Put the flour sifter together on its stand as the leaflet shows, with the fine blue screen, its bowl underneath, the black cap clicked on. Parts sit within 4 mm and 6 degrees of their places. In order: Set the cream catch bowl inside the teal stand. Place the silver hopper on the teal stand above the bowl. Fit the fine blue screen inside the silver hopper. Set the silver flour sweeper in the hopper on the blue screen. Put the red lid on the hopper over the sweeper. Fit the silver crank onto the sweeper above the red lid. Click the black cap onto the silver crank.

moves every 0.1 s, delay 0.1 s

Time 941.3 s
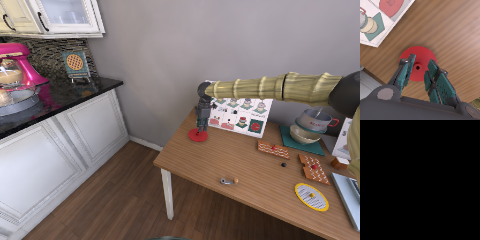C536 R531626409501600500511499401033e605532320

R494502500
R497501500
hold
hold
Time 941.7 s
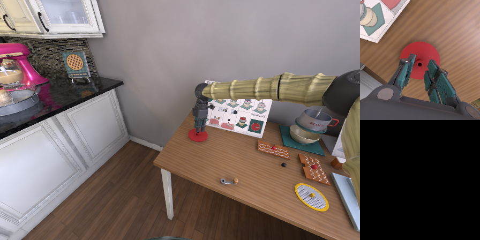C536 R528627409500600500511500401033e603533321

hold
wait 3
R498506498500500500515
R497513497
R497518498e502511503
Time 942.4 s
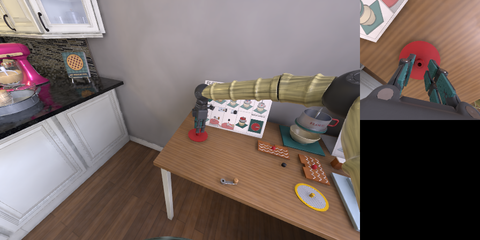C536 R528629408500600500511500401039e603533322

R499519499
R500516499
R499509500
R499504500
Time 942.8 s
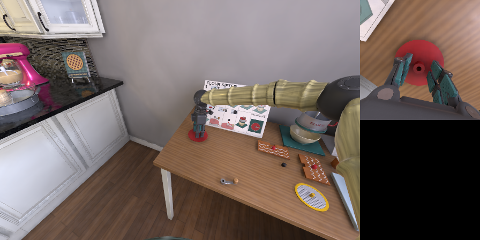C536 R527636408500600500511500401048e603537323

hold
hold
hold
R500500500501500500460
R500500500500500500460
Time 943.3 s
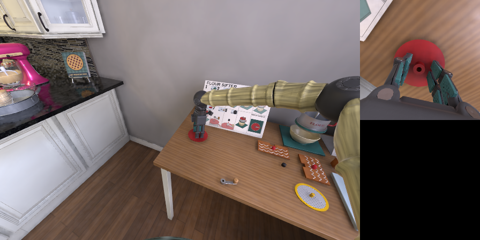C536 R527637408500600500511500401048e603537323

R500500499500500500460
R500500500500500500468
R500500500
hold
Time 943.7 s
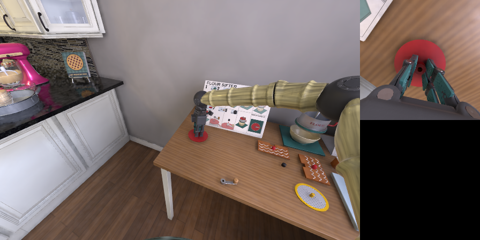C536 R527637408500600500511500401022e603537323

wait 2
R500499500
R500495500
R500489500
R500481500
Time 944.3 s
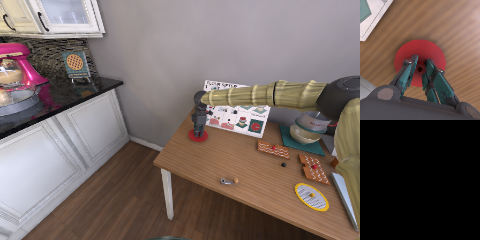C536 R527636408500600500511500401022e603537323

R499477500e501491496
R499480500
R500485499
R500491500
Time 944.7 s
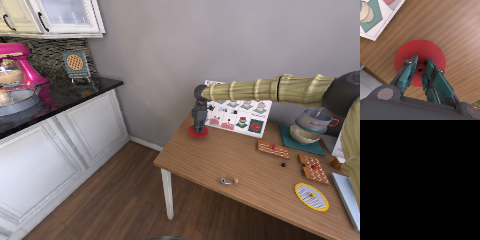C536 R527628408500600500511500401022e603533321

hold
hold
hold
R513493499
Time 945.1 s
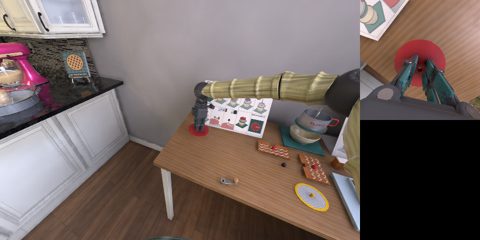C536 R527625408500600500511500401022e603532321

R528486498500501500500
R542480497e529493481
R551477496500502500500e534494478
R554475496500503500500e534491475
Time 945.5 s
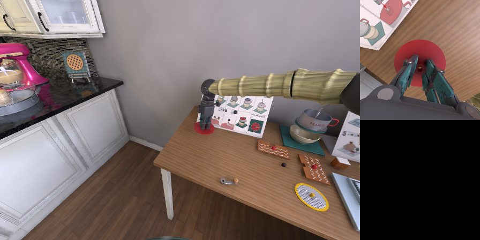C536 R538620407500600500510500401022e610529316

R555474496e530491475
R555474496499502500500e528493475
R555475497499503500500e526493476
R555475497e524493476
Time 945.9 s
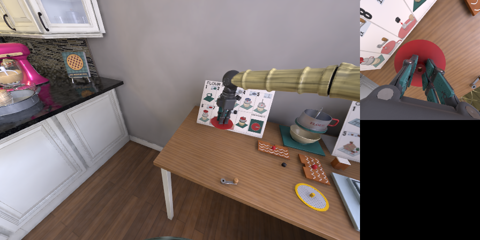C536 R559610406500600501507501400022e625526304

R554476496500502499500e522495477
R555476496500502499500e521497478
R556475497500502500500e519497479
R555476497500502500500e517497480
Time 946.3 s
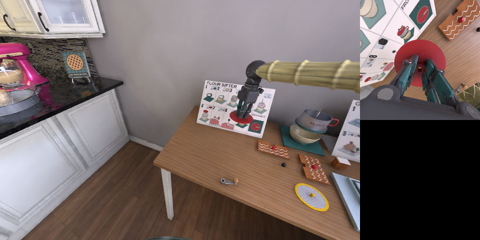C536 R587598404500600500503500400022e635524294

R555477496500502499500e515498482
R555477496500503499500e514499483
R555477497e512500485
R556478497499502500500e510500487
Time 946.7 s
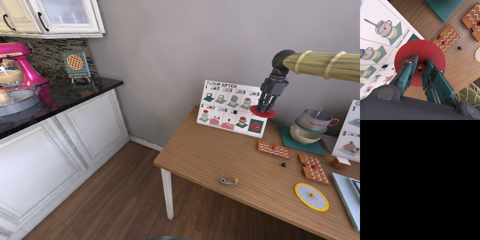C536 R612588402499600501499501400022e642523285

R555479496499502500500e508500489
R556480496500502499500e507501491
R556481497500503499500e505502494
R557483497500503499500e505504496
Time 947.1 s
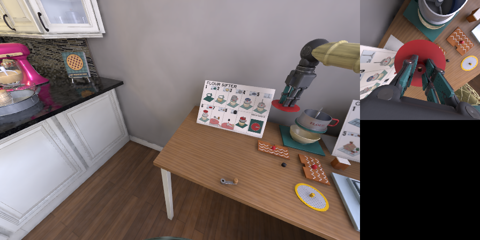C536 R637578400499600500497500400022e646524280

R556487497500502499500
R549493497500502499500
R540497498
R526503499500501499500
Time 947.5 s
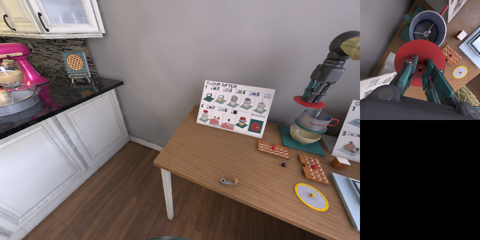C536 R662573399499600500493500400022e648526279

R515508500
R507508500
R502506500
hold
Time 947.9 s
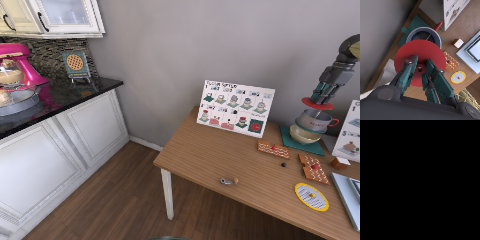C536 R670575398499600500492500400022e649528280

hold
hold
hold
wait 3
R509499499e502505500
